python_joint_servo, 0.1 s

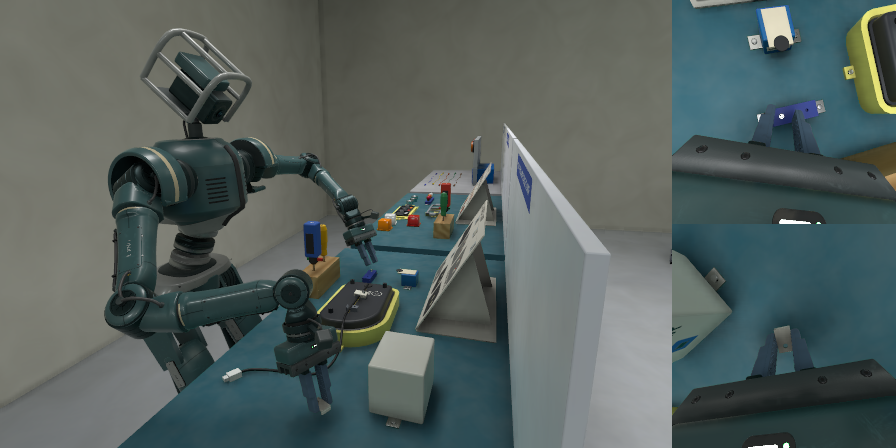R joints 33 39 -29 87 -143 90 45, 532 -353 37, 24 -11 -96, -43 -90 0, 21. L joints 57 81 -85 118 -121 40 24, 427 324 59, 46 -20 -87, -41 -91 0, 25. Torso joints 416. Base. Camera 804 -916 524, -36 90 -25, 93 36 -4
right.servo_j([0.576, 0.687, -0.502, 1.518, -2.494, 1.568, 0.782])
right.gripper.move(0.021)
left.servo_j([0.989, 1.411, -1.475, 2.061, -2.111, 0.703, 0.413])
left.gripper.move(0.025)
torso.move(0.416)
base.move(0.000, 0.000, 0.000)

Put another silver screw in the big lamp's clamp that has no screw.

right.servo_j([0.603, 0.706, -0.511, 1.562, -2.444, 1.595, 0.698])
right.gripper.move(0.018)
